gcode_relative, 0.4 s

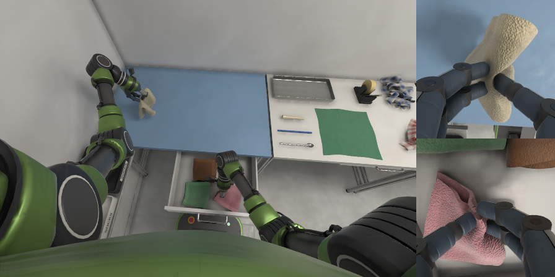R 304 -45 732, 0 0 -100, 100 -1 0, 2, tips 0 -17 143, 12 0 145, -12 4 146. L 654 411 969, 17 0 -98, 1 -100 0, 1, tips 0 15 144, 12 -4 146, -12 -3 145. Base. Head 6 63. Camera 97 8 1692, 45 4 -89, 10 -99 0

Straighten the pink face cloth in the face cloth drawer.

T1 G91 G1 X0.5 Y-5.6 Z7.6 A0.0 B0.0 C-0.9 S0.0
T2 G91 G1 X0.0 Y0.0 Z0.0 A0.0 B0.0 C0.0 S0.0
